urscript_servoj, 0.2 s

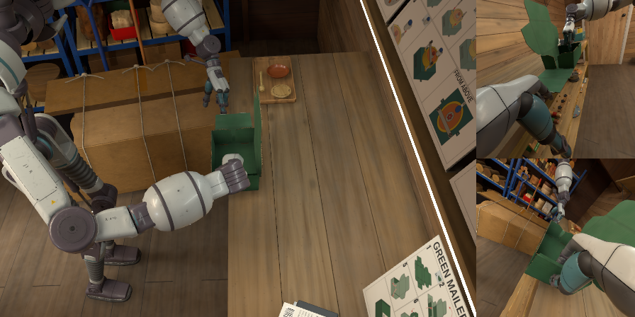R joints 54 40 -53 83 99 -67 -69, 665 -131 50, 1 17 -99, -3 99 17, 0, tips 22 46 152, 26 69 153, 9 56 78. L joints 94 63 -131 94 -9 24 95, 548 310 -14, -16 -34 -93, -68 72 -14, 77, tips 21 8 153, 21 -124 154, 9 -54 93. Torso joints 559. Base. Camera 826 -1171 1278, -9 68 -73, 100 8 -5
servoj([0.9369, 0.6921, -0.9288, 1.4531, 1.7239, -1.1673, -1.1966]) # right
rq_move(255) # right
set_thumb([0.022, 0.046, 0.152]) # right
set_index([0.026, 0.069, 0.153]) # right
set_middle([0.009, 0.056, 0.078]) # right
servoj([1.6369, 1.1049, -2.2897, 1.6446, -0.1529, 0.4200, 1.6610]) # left
rq_move(91) # left
set_thumb([0.021, 0.008, 0.153]) # left
set_index([0.021, -0.124, 0.154]) # left
set_middle([0.009, -0.054, 0.093]) # left
set_torso([0.559])
set_base([0.000, 0.000, 0.0000])

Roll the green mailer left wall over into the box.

servoj([0.9360, 0.6864, -0.9296, 1.4401, 1.7306, -1.1731, -1.2003]) # right
set_thumb([0.026, 0.076, 0.139]) # right
set_index([0.029, 0.044, 0.141]) # right
set_middle([0.009, 0.055, 0.080]) # right
servoj([1.6576, 1.0986, -2.2943, 1.6679, -0.1772, 0.4003, 1.7008]) # left
set_base([0.000, 0.000, 0.0001])
